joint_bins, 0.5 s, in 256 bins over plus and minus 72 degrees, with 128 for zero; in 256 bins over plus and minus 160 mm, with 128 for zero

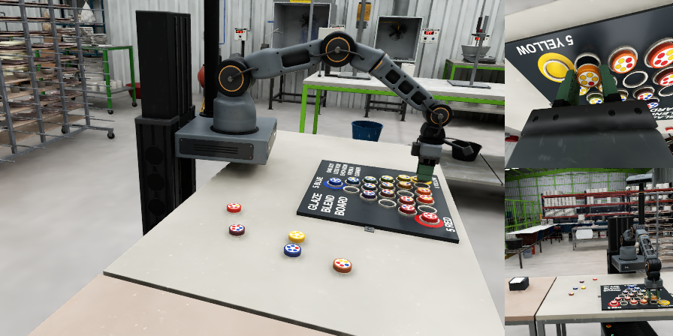R joints 3 65 59 0 55 6, 655 -34 55, 0 0 -100, -17 -99 0, 36. Torso joints 544. Base. Camera 295 -1199 464, -13 93 -35, 99 16 4

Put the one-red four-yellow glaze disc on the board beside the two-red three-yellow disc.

128 130 127 128 128 127 71 128 128 128 128
